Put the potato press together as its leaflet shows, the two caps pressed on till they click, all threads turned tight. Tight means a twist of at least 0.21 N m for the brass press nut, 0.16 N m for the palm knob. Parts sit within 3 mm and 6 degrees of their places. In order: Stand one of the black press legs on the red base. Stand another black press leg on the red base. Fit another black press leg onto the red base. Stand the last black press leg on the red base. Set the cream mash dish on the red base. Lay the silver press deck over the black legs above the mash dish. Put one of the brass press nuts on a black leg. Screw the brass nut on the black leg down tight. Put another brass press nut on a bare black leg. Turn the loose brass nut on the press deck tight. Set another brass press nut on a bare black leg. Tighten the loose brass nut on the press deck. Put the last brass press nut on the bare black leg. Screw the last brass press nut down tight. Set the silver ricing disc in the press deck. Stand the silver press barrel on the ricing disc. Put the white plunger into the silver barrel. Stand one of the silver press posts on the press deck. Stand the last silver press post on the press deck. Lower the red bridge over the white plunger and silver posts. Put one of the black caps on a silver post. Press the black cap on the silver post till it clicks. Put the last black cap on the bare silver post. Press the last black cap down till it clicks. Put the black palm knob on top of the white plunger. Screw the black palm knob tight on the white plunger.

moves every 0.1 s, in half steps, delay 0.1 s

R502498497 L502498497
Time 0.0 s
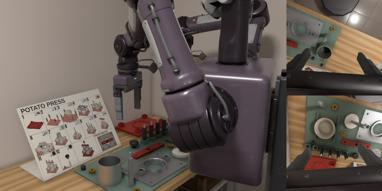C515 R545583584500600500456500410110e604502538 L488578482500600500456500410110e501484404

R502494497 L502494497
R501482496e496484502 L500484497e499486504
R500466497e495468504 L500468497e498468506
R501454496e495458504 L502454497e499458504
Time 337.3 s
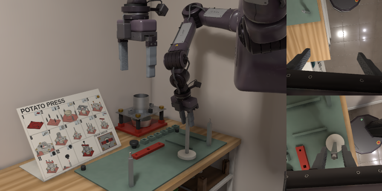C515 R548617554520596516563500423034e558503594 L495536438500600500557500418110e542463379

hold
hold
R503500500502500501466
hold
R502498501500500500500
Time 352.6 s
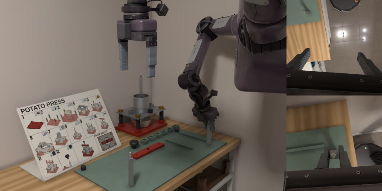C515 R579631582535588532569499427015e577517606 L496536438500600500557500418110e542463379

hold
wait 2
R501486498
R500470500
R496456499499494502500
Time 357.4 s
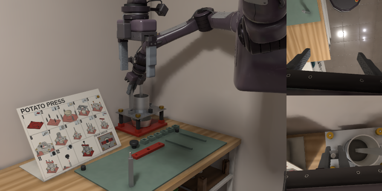C515 R482601634466588532568500573015e573506605 L495536439500600500557500418110e542463379

hold
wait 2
R501498498500498500500
R501502498
R504506498
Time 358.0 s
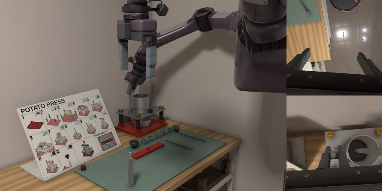C515 R481601634466588532567500574015e573506604 L495536439500600500557500418110e542463379

R504508498
R501508498
R501508498
R502508497
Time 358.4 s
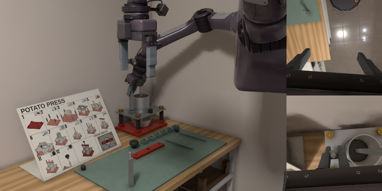C515 R482603635466588532567500574015e573508604 L496536439500600500557500418110e542463379

R502508497
R502508497
R504508498
R503508500
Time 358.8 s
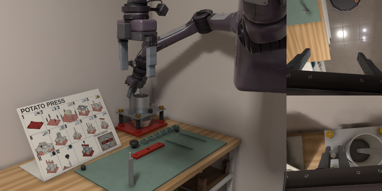C515 R482606634465588532567500574015e572509604 L496536439500600500557500418110e542463379

R503508500
R502508497
R502508497
hold
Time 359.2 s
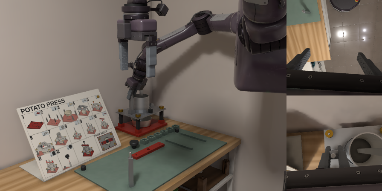C515 R481608634465588532567500574015e571510604 L496536439500600500557500418110e542463379

hold
hold
R501498498500500500500
hold
hold
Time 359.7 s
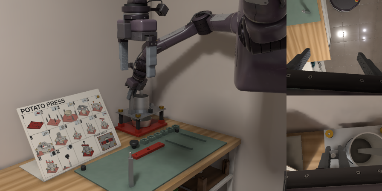C515 R481608634465588532567500574015e571510604 L496536439500600500557500418110e542463379

hold
R503498500500500500519
hold
hold
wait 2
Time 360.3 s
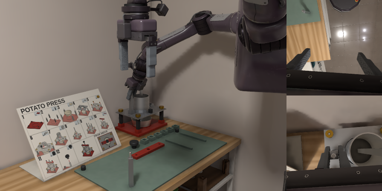C515 R481608634466588532567500574034e571510604 L496536439500600500557500418110e542463379

hold
hold
hold
hold
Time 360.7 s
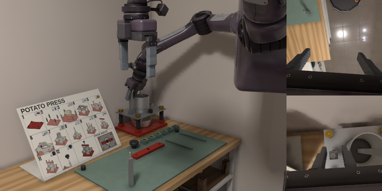C515 R481608635466588532567500574034e571510604 L496536439500600500557500418110e542463379

R507486493
R514472488
R520456482
R524446478
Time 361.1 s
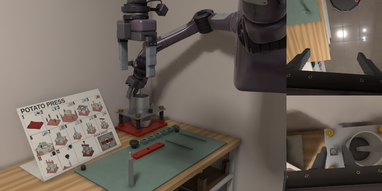C515 R484603633465588532568500574034e575507605 L495536439500600500557500418110e542463379

R527434470
R528432458498502499500
R520452431492506497500
R509480405486508495500
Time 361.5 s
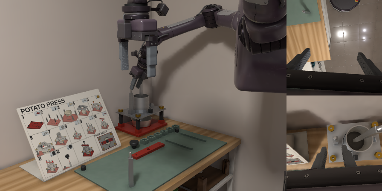C515 R489590623466589531569501572034e582502608 L496536439500600500557500418110e542463379

R501498392485510494500e463492486
R497508389485512494500e452492480
R498512390485514494500e449498478
R500514391482514494500e452502478
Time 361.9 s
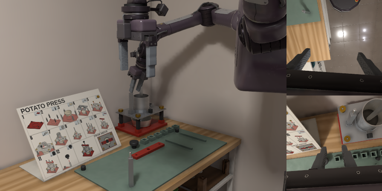C515 R488591599473593523575506566034e574501604 L495536438500600500557500418110e542462379

R500514391482512494500e447508474
R499514393485512494500e445510470
R499516393486512492500
R499516393484514491500
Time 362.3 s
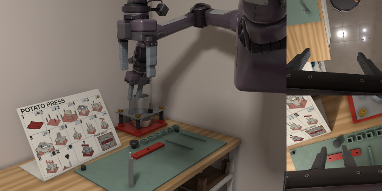C515 R488595576479597514582509557034e564503599 L496536438500600500557500418110e542463379

R500516394484514491500
R500518394486514492500
R503518394486512492500
R502518395486512492500e451516452
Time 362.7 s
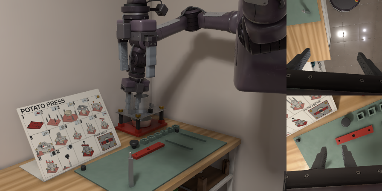C515 R487599552487599505588510547034e553507591 L495536438500600500557500418110e542463379

R502518395486514492500
R502520395487514491500
R502522395487514491500
R501522397487512491500
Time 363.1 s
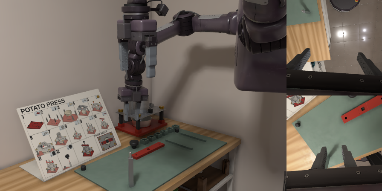C515 R487604526495600495593507535034e543512579 L495536438500600500557500418110e542462379

R504526399487512491500
R504526399487514491500
R502526408487512491500
R501524420489510492500
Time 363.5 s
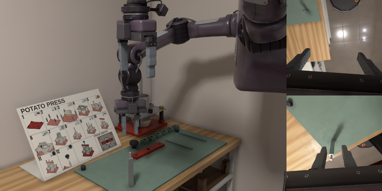C515 R487610505502599486597502526034e537519566 L495536438500600500557500418110e542462379

R503520438493508493500
R503514458495506496500
R502506480497504498500
hold
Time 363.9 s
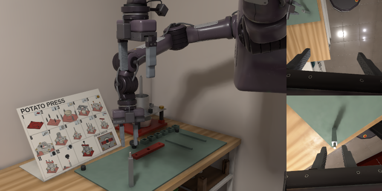C515 R487613497504598483598500522034e535523558 L495536438500600500557500418110e542462379

R503498502
hold
hold
hold
hold
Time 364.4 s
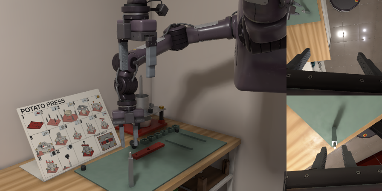C515 R487613497504598483598499522034e535523558 L495536438500600500557500418110e542462379

R505498504
hold
hold
hold
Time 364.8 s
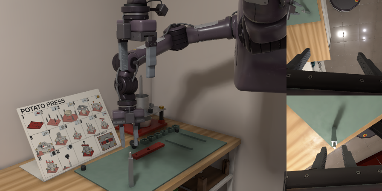C515 R487613497504598483598500522034e535523558 L495536438500600500557500418110e542462379

hold
R503512500e497500490
R504528498500498503500
R505542496
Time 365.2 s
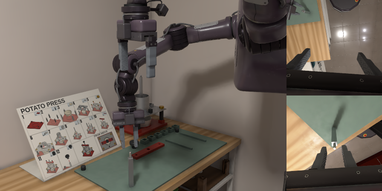C515 R487616497504598483597500523034e535523558 L495536438500600500557500418110e542463379

R505550494
R506554492
R504550491
R505542494
